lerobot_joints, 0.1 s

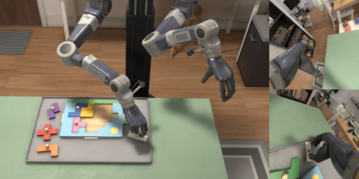R joints 23 68 -86 71 61 -50 13, 575 -18 857, 0 0 -100, 79 62 0, 34, tips 15 22 125, 24 71 126, 7 71 126, -10 40 66, -21 39 59. L joints -29 83 49 79 -69 -92 -5, 573 271 1119, 0 0 -100, -82 -57 0, 96, tips 15 12 123, 21 -106 124, 4 -106 125, -13 -107 122, -28 -104 102. Torso joints 557. Base. Camera 1437 -70 1990, -70 2 -71, 1 100 3
{"right_j1.pos": 22.8, "right_j2.pos": 68.1, "right_j3.pos": -86.4, "right_j4.pos": 71.1, "right_j5.pos": 60.7, "right_j6.pos": -50.4, "right_j7.pos": 13.4, "right_grip.pos": 35, "right_thumb_x.pos": 15.4, "right_thumb_y.pos": 22.4, "right_thumb_z.pos": 124.7, "right_index_x.pos": 23.7, "right_index_y.pos": 71.1, "right_index_z.pos": 125.6, "right_middle_x.pos": 6.6, "right_middle_y.pos": 71.2, "right_middle_z.pos": 125.6, "right_ring_x.pos": -9.8, "right_ring_y.pos": 40.2, "right_ring_z.pos": 66.0, "right_little_x.pos": -21.0, "right_little_y.pos": 39.0, "right_little_z.pos": 59.3, "left_j1.pos": -29.1, "left_j2.pos": 82.8, "left_j3.pos": 49.3, "left_j4.pos": 78.9, "left_j5.pos": -68.5, "left_j6.pos": -91.8, "left_j7.pos": -4.9, "left_grip.pos": 100, "left_thumb_x.pos": 15.1, "left_thumb_y.pos": 12.0, "left_thumb_z.pos": 123.1, "left_index_x.pos": 21.1, "left_index_y.pos": -105.7, "left_index_z.pos": 124.2, "left_middle_x.pos": 4.0, "left_middle_y.pos": -106.2, "left_middle_z.pos": 125.3, "left_ring_x.pos": -12.5, "left_ring_y.pos": -106.9, "left_ring_z.pos": 121.5, "left_little_x.pos": -28.1, "left_little_y.pos": -104.4, "left_little_z.pos": 102.2, "t1.pos": 556.7, "forward.pos": 0.0, "left.pos": 0.0, "turn_left.pos": 0.0}

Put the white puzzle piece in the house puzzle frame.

{"right_j1.pos": 22.8, "right_j2.pos": 67.7, "right_j3.pos": -86.6, "right_j4.pos": 70.9, "right_j5.pos": 60.4, "right_j6.pos": -50.1, "right_j7.pos": 13.4, "right_grip.pos": 25, "right_thumb_x.pos": 15.4, "right_thumb_y.pos": 27.9, "right_thumb_z.pos": 124.7, "right_index_x.pos": 23.7, "right_index_y.pos": 65.6, "right_index_z.pos": 125.6, "right_middle_x.pos": 6.6, "right_middle_y.pos": 65.7, "right_middle_z.pos": 125.6, "right_ring_x.pos": -9.9, "right_ring_y.pos": 40.2, "right_ring_z.pos": 65.8, "right_little_x.pos": -21.5, "right_little_y.pos": 39.1, "right_little_z.pos": 58.9, "left_j1.pos": -29.1, "left_j2.pos": 82.8, "left_j3.pos": 49.3, "left_j4.pos": 78.8, "left_j5.pos": -68.5, "left_j6.pos": -91.8, "left_j7.pos": -4.9, "left_grip.pos": 100, "left_thumb_x.pos": 15.1, "left_thumb_y.pos": 12.0, "left_thumb_z.pos": 123.1, "left_index_x.pos": 21.1, "left_index_y.pos": -105.7, "left_index_z.pos": 124.2, "left_middle_x.pos": 4.0, "left_middle_y.pos": -106.2, "left_middle_z.pos": 125.3, "left_ring_x.pos": -12.5, "left_ring_y.pos": -106.9, "left_ring_z.pos": 121.5, "left_little_x.pos": -28.1, "left_little_y.pos": -104.4, "left_little_z.pos": 102.2, "t1.pos": 556.7, "forward.pos": -0.1, "left.pos": 0.0, "turn_left.pos": 0.0}
